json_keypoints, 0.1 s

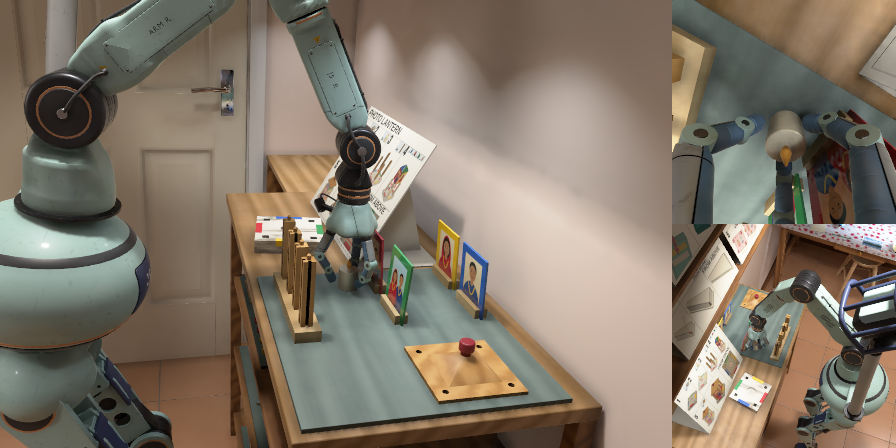R 444 -52 35, 0 0 -100, 100 -3 0, 43, tips 0 -30 146, 25 15 146, -25 15 146. Base. Camera 127 -1054 533, 26 90 -35, 97 -25 6
{"arm": {"points": [443.8, -51.4, 155.0, 412.6, -50.4, 35.0, 475.3, -52.6, 35.0], "thumb": [0.0, -30.1, 145.9], "index": [25.1, 14.6, 145.9], "middle": [-25.1, 14.6, 145.9]}, "base": [0.0, 0.0, 0.000]}

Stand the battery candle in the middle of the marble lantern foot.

{"arm": {"points": [443.6, -51.5, 155.0, 414.3, -50.6, 34.9, 473.1, -52.6, 35.0], "thumb": [0.0, -27.1, 146.9], "index": [22.1, 12.6, 147.0], "middle": [-22.1, 12.6, 147.0]}}
